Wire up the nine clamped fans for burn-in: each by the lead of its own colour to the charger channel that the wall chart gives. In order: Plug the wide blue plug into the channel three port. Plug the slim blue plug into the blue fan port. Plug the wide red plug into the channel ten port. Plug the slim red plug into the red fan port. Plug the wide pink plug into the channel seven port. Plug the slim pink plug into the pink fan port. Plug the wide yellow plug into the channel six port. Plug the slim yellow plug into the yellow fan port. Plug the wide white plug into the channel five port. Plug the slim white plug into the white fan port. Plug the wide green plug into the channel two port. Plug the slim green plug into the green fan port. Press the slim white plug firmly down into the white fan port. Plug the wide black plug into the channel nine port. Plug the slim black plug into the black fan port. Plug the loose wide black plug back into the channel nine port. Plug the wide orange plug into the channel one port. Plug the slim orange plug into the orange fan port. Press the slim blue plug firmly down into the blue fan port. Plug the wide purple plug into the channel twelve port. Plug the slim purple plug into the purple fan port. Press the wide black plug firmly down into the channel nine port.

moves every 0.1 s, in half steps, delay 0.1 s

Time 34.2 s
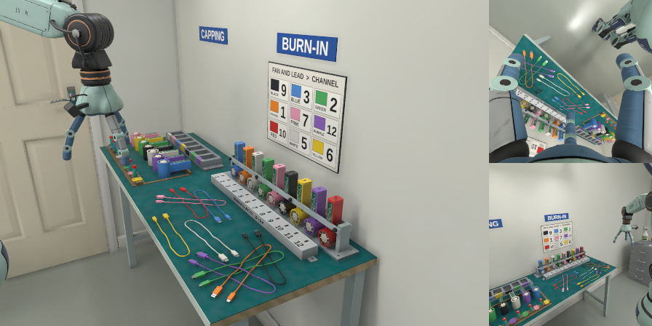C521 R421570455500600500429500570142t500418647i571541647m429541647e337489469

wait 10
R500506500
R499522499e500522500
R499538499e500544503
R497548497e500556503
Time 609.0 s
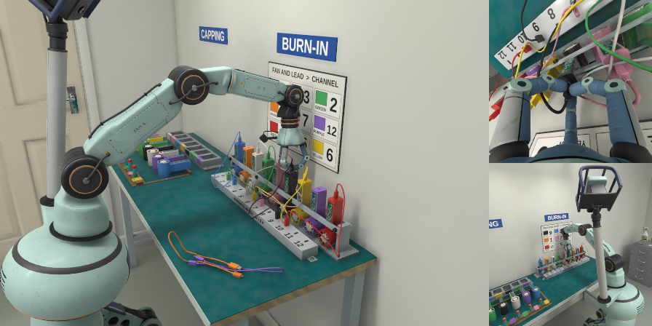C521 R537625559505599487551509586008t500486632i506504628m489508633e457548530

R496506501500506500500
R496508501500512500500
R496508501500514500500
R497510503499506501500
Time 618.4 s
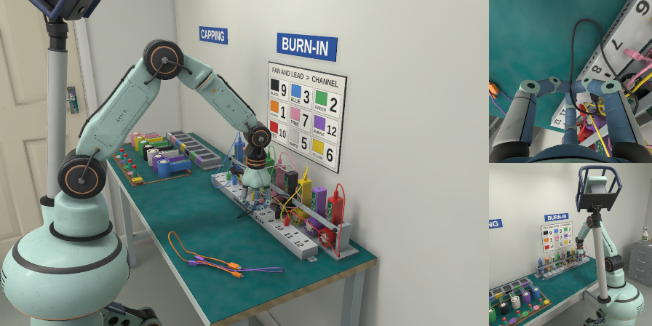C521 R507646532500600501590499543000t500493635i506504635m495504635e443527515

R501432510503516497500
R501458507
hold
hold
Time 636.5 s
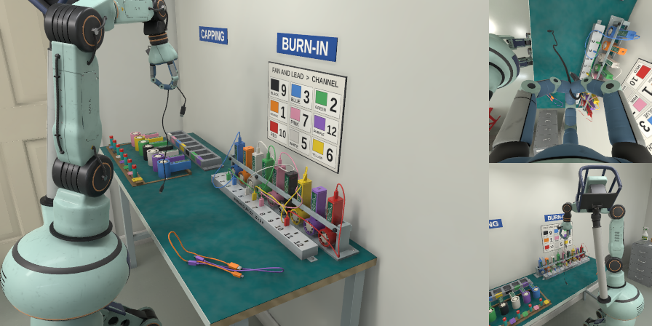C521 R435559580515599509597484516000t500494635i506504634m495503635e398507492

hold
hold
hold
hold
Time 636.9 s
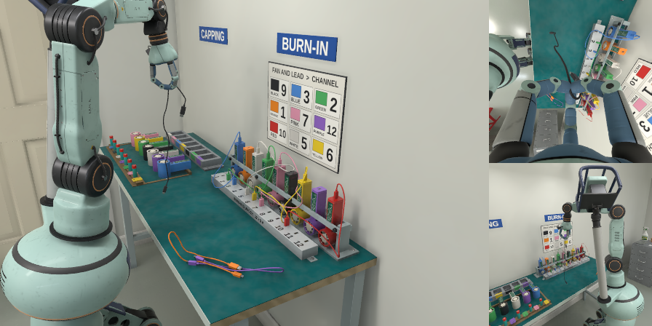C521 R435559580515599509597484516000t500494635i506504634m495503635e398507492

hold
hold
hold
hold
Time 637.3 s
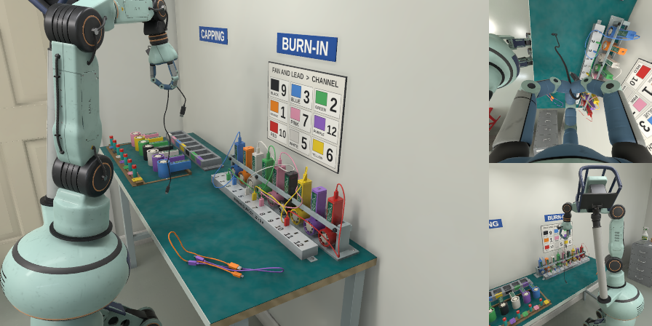C521 R435559580515599509597484516000t500494635i506504634m495503635e398507492

hold
hold
hold
hold
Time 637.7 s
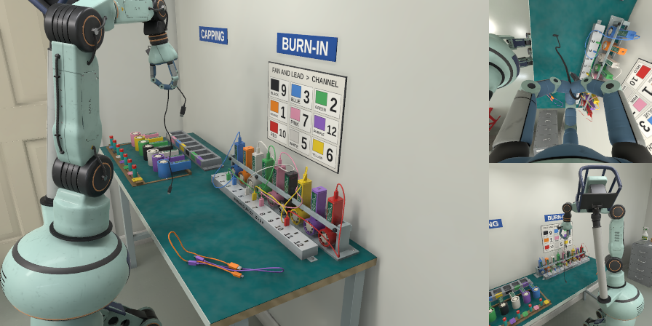C521 R435559580515599509597484516000t500494635i506504634m495503635e398507492

hold
hold
hold
hold
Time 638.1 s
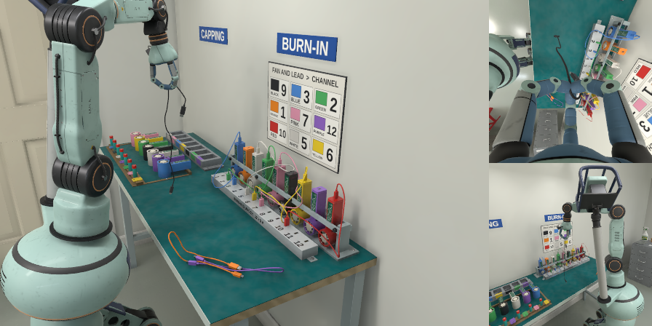C521 R435559580515599509597484516000t500494635i506504634m495503635e398507492

hold
hold
hold
hold
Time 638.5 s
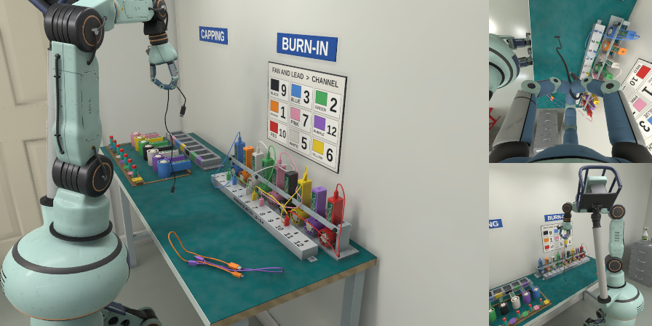C521 R435559580515599509597484516000t500494635i506504634m495503635e398507492

hold
hold
hold
hold
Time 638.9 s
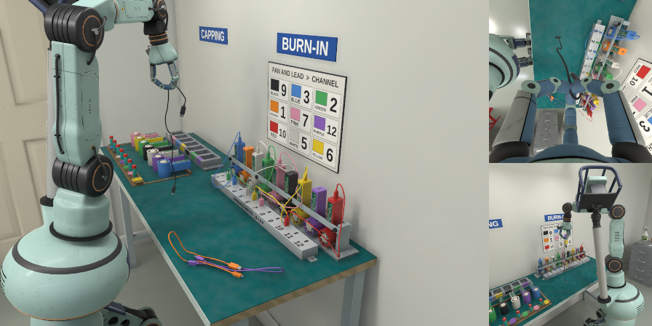C521 R435559580515599509597484516000t500494635i506504634m495503635e398507492

hold
hold
hold
hold
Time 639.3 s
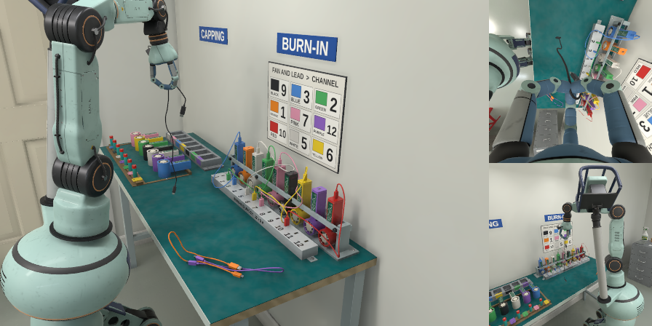C521 R435559580515599509597484516000t500494635i506504634m495503635e398507492

hold
hold
hold
hold
R500510506
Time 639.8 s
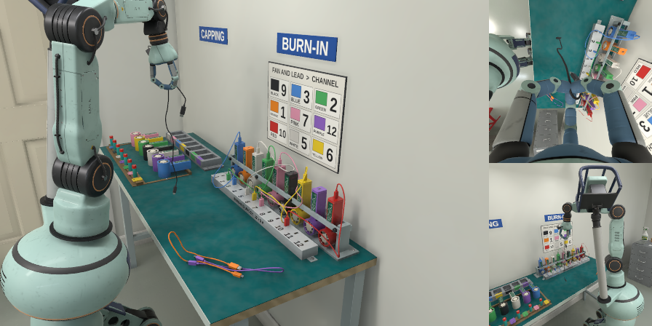C521 R435559580515599509597484516000t500494635i506504634m495503635e398507492

R500524508
R503542506
R510552496499502501500
R524554473
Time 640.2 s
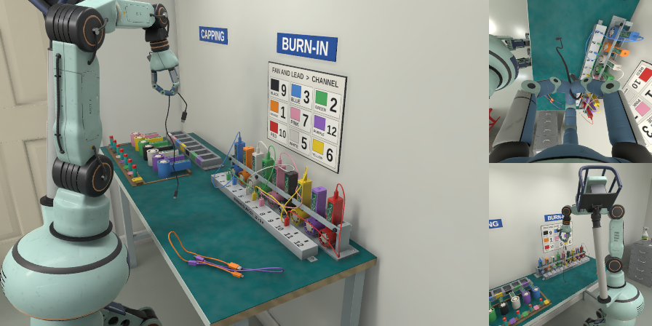C521 R435565581515599509597484516000t500494635i506504634m495503635e399507493

R537550452500502503500
R544542435500504503500
R547534430500504503500
R548534431
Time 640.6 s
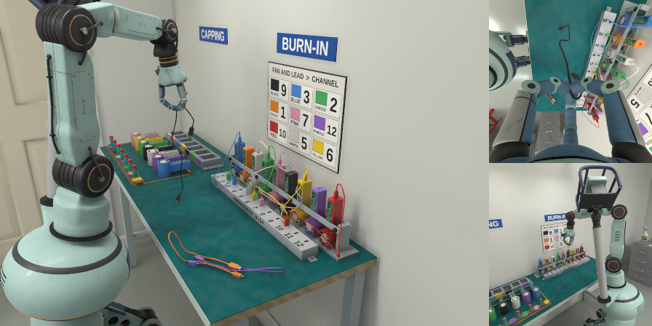C521 R443576570512599508598487514000t500494635i506504634m495503635e395507490

R547534433499502501500
R548540431497504503500
R548542434497504503500
R546544438497504503500
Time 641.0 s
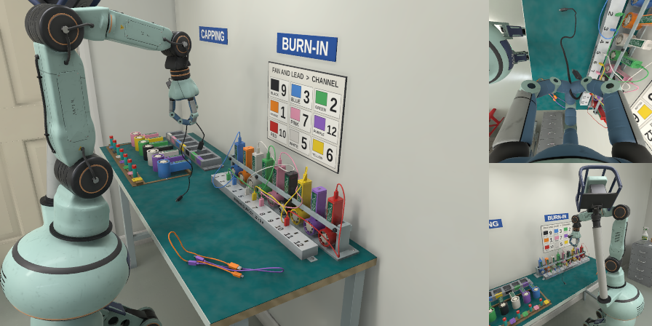C521 R454584555510599507599489512000t500494635i506504634m495503635e388507489

R546546438497504503500
R546548438497504503500
R545550440497504503500
R543552444496504501500
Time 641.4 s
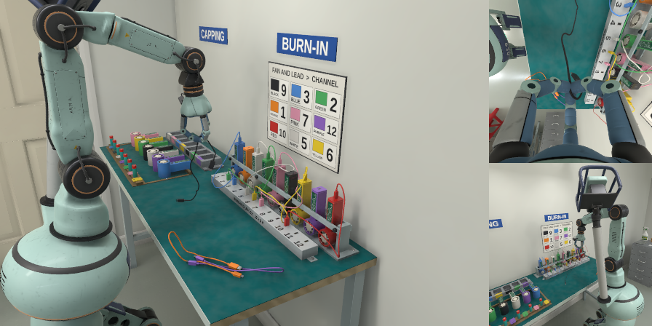C521 R463593543507600506599492509000t500494635i506504634m495503635e387506495

R542558445496504501500
R539564448497504503500
R535570452497504503500
R532572457497504503500
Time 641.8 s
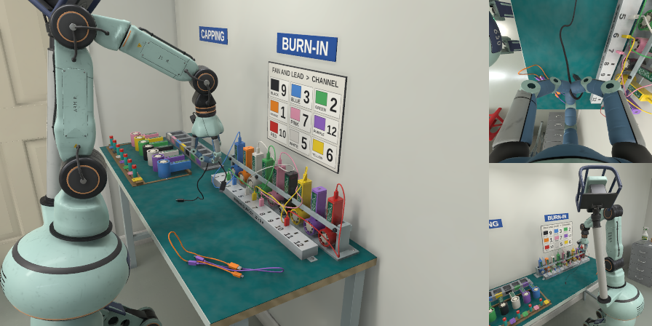C521 R472607529505600504600495506000t500494635i506504634m495503635e394507501

R530576459497504503500
R530576462497504503500
R528578466496504501500
R520582474497504500500
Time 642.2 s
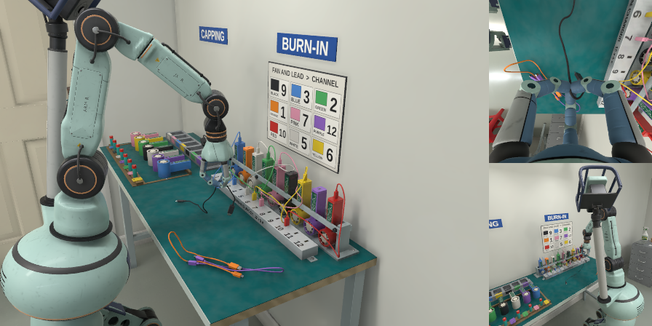C521 R479624520502600502600498503000t500494635i506504634m495503635e407509505

R511586485499504501500
R503590497
R494588508499502501500
R488584514499502501500
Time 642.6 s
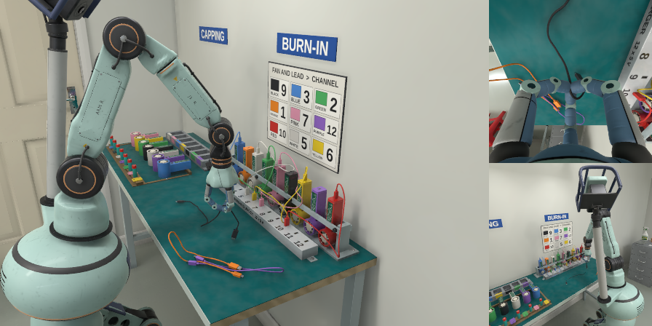C521 R481643518501600501600499501000t500494635i506504634m495503635e423514508

R488582514499502501500
R490572512
R491560511
R494542508
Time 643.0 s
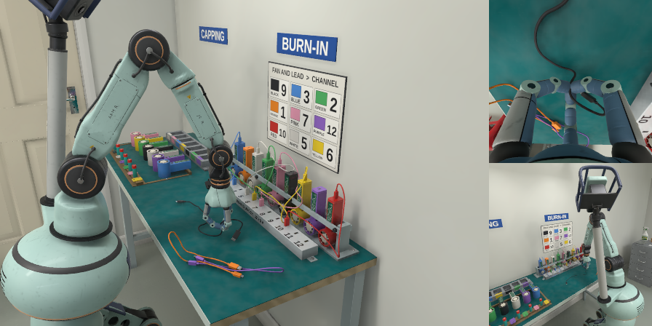C521 R479660521499600500600501499000t500494635i506503634m495503635e436521512

R494528505
R497516503
hold
hold
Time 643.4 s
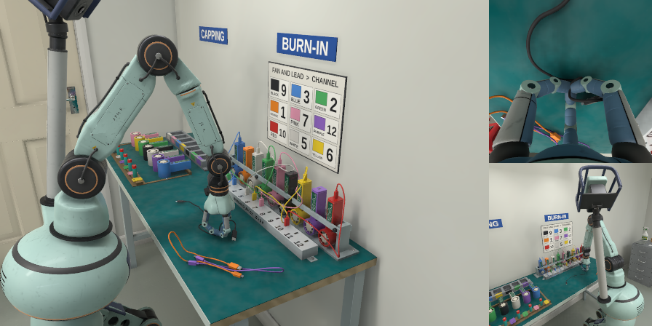C521 R478666522499600500600501500000t500494635i506503634m495503635e440525514

hold
hold
hold
Rt500506494i493496493m508495492
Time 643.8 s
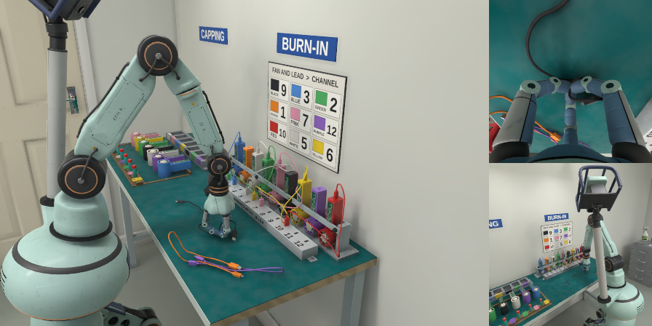C521 R478666522500600500600500500000t500494635i506503634m495503635e440525514

Rt500494497i504503497m496502496
Rt500485497i517510499m482510498
Rt500477499i519511500m481511499
Rt500480501i517510501m482510501
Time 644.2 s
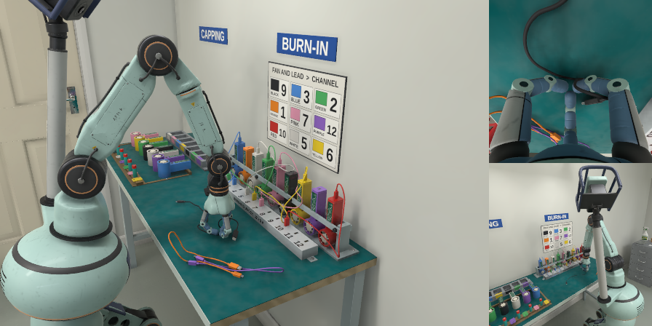C521 R478666522500600500600500500018t500484632i515509632m486508632e440525514

hold
hold
Rt500499500
R501500501t500497505i509505511m491505511
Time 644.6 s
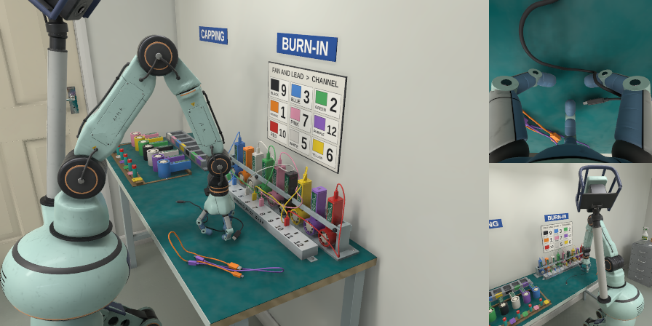C521 R478666522500600500600500500048t500468633i527516633m472516633e440525514

R503498506t500492510
R505492509t500491509m494504508
R507486510i503502503
R505476509t500495503
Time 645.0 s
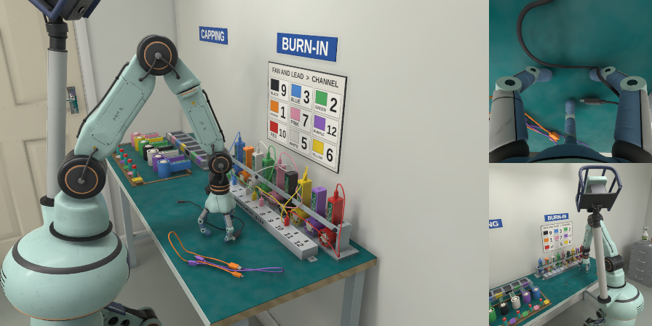C521 R479664523500600500600500500067t500459643i536521644m464521644e440525514

R504464507t500499500i500500501
R503452506i500499500
R501440501
R500450500
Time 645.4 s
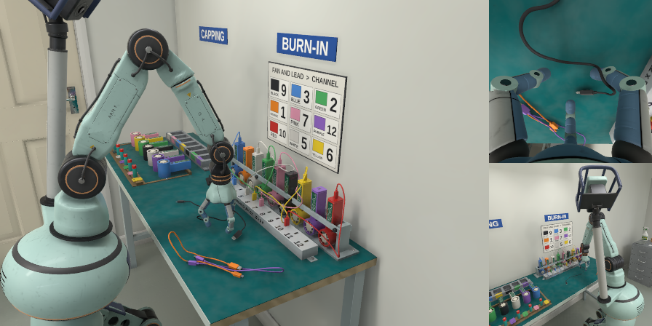C521 R479657524500600500600500500069t500458644i537521645m464521644e435521513

R500476500
hold
hold
hold
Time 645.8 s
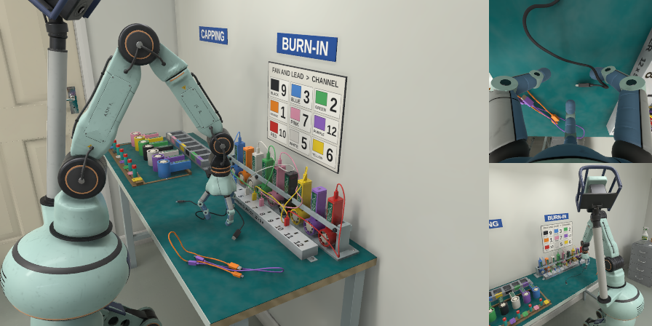C521 R479651524500600500600500499068t500458644i537521644m464521644e430518512

hold
R499512496t500488503i510506503m490506503
R495524491t500494503i505503503m495503503
R492532488t500485502i513508502m487508502
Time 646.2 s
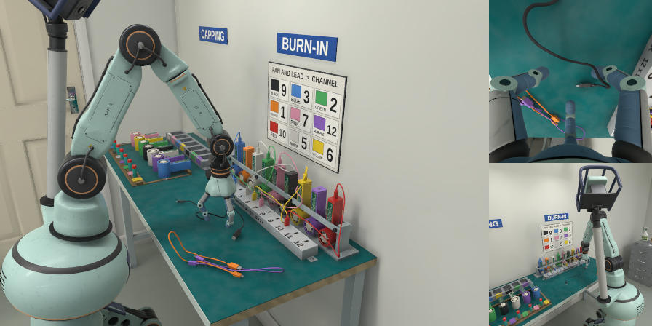C521 R479652524500600500600500500080t500452646i541524646m459524646e430518512

R492536488t500495500i504503500m495503500
R496522493t500485500i513508500m487507500
R499508496t500486499i513508499m487507499
Rt500488500m489506500
